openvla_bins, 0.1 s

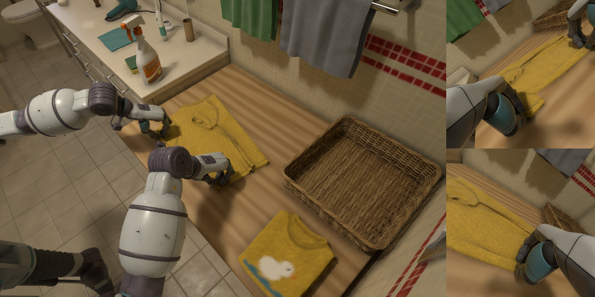R -25 104 869, 8 60 80, 87 -43 24, 1, tips 22 51 150, 30 71 152, 6 73 153. L -245 -52 1007, 7 61 79, -87 42 -26, 2, tips 22 -50 150, 30 -71 152, 6 -74 153. Base. Camera 771, -7 -60 -79

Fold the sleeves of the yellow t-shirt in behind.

128 128 128 128 128 128 16 128 126 128 128 128 128 128 128 128 128 128 129 128 128 128 19 128 129 128 128 127 128 128 128 128 128 128 128
